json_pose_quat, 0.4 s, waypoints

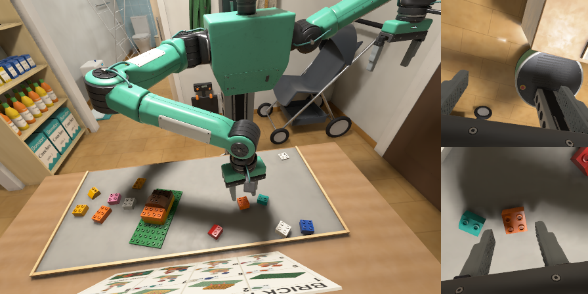R 595 -152 66, 0 1 -100, 7 -100 -1, 50. L 398 370 320, 0 0 -100, 0 -100 0, 110. Base. Camera 954 -251 567, -76 9 -65, 17 98 -7
{"right": {"position": [0.595, -0.152, 0.066], "rotation": [0.003, -0.999, -0.035, -0.002], "gripper": 0.050}, "left": {"position": [0.398, 0.370, 0.320], "rotation": [0.001, 1.000, 0.000, -0.001], "gripper": 0.110}, "base": [0.000, 0.000, 0.000]}

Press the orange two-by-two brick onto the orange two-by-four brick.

{"right": {"position": [0.595, -0.154, 0.065]}, "left": {"rotation": [0.000, 1.000, 0.000, -0.001]}}
